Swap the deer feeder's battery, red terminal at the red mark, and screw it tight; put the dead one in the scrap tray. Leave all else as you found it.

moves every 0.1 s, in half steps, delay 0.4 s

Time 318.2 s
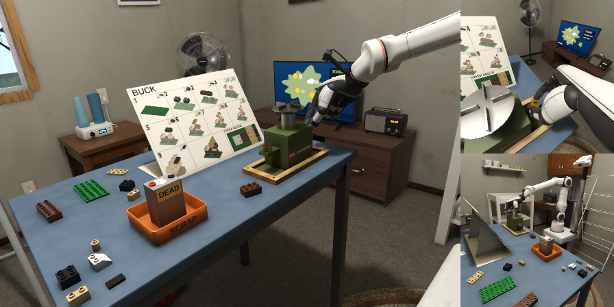C522 R556578480449586505509500600009t521545676i522587679m509564589r486561580l469559572e634504352

hold
R501500498500496500500t502507499i501491498
R501498498500492500500t500499500i500499500
R501500498498484499500i500501500
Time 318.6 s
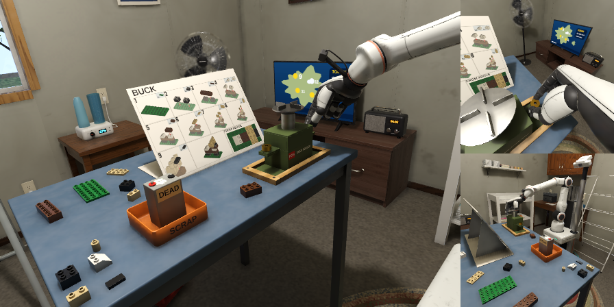C522 R555578480450586509517500599009t522545676i522587679m509564589r486561580l469559572e634505352

R502502501498474499500t500498500i500501500
R501502503500470500500t500498500i500501499
R500502504500466500500t500497500i500501499
R500502504500464500500t500495500i500506499m500497504r500497504l501498503
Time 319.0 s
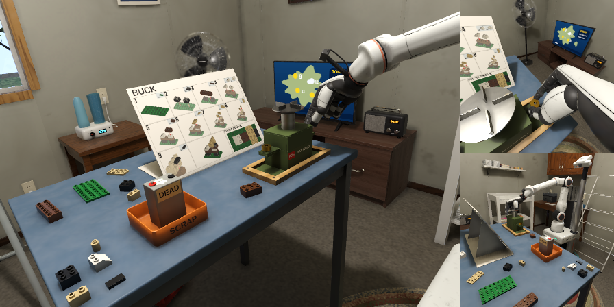C522 R555578480450586508514499599011t522544677i522588679m509564589r486561580l469559572e634505352

R500502506502462501500t500497500m500499505r500496505l501497505
R500502506502462501500m500499510r500498508l501497508
R500502506499462502500i499500500m500501507r500499505
R500502504499464502500i500498500m500500504r500500503l500500504
